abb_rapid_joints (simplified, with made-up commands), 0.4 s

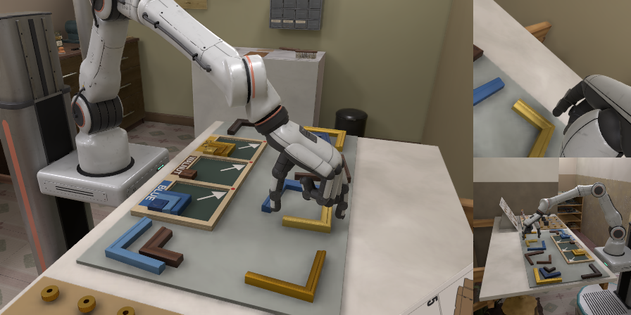R joints 25 24 90 20 44 -64, 705 -206 57, 0 0 -100, 99 12 0, 74, tips 21 1 177, 21 131 178, 9 62 106, -14 57 93, -30 56 84. Torso joints 389. Base. Camera 767 -878 472, -28 86 -42, 95 31 0
MoveAbsJ [25.2,23.7,90.0,19.7,44.2,-63.9], v10, fine, tool0;
g_MoveTo 74.4;
Set_thumb [21.4,1.0,177.0];
Set_index [21.4,131.1,178.4];
Set_middle [9.1,62.3,105.7];
Set_ring [-14.4,57.3,93.3];
Set_little [-30.3,55.6,84.1];
Set_torso [389.0];
Set_base [0.0,0.0,0.0];

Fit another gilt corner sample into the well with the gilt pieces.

MoveAbsJ [25.3,24.6,91.9,23.2,41.5,-65.8], v60, fine, tool0;
g_MoveTo 74.0;
Set_thumb [21.4,1.1,177.0];
Set_index [21.5,131.2,178.4];
Set_middle [9.1,62.3,105.8];
Set_ring [-14.5,57.3,93.3];
Set_little [-30.1,56.2,83.5];
